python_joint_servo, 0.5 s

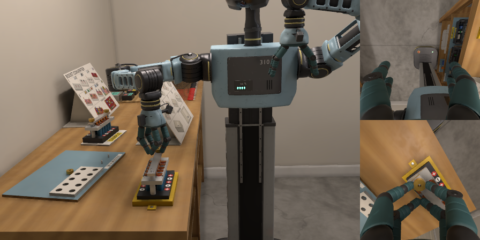R joints 72 77 -67 115 -91 97 163, 416 -340 974, 0 0 -100, 59 81 0, 18, tips 19 -18 131, 19 17 131, -19 7 128, -19 -6 128. L joints 136 40 -92 116 -46 99 -11, 308 102 1187, 0 0 -100, 0 -100 0, 112, tips 19 66 131, 19 -66 131, -19 -66 131, -19 66 131. Torso joints 687. Base. Camera 1532 -133 1390, -96 -10 -28, -9 99 -5
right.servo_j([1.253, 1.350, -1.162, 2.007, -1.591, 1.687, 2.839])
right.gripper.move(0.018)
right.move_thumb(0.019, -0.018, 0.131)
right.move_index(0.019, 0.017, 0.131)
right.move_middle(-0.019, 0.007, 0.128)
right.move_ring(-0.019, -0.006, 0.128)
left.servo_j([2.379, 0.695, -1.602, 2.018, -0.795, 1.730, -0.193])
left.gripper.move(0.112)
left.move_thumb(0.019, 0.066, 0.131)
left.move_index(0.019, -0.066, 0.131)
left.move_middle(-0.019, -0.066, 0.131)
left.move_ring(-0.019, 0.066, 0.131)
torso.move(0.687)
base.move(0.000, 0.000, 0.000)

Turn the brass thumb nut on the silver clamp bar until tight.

right.servo_j([1.250, 1.313, -1.152, 2.011, -1.604, 1.705, 2.228])
right.gripper.move(0.035)
right.move_thumb(0.019, -0.026, 0.130)
right.move_index(0.019, 0.025, 0.131)
right.move_middle(-0.019, 0.021, 0.130)
right.move_ring(-0.019, -0.021, 0.130)
